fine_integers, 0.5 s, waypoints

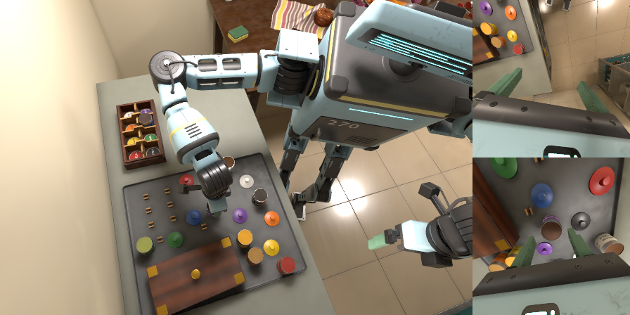R 370 -403 95, 0 0 -100, -91 -43 0, 64. L 480 20 356, 0 -1 -100, 0 100 -1, 110. Base. Camera 633 -360 946, -45 0 -89, -15 99 8
36985,-40322,9476,26497,-16825,-45,6374,48016,2045,35607,-41,31390,-85,11000,0,0,0

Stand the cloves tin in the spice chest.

36903,-40241,6228,26504,-16821,-65,2374,48022,2039,35593,-41,31392,-84,11000,13,-6,2
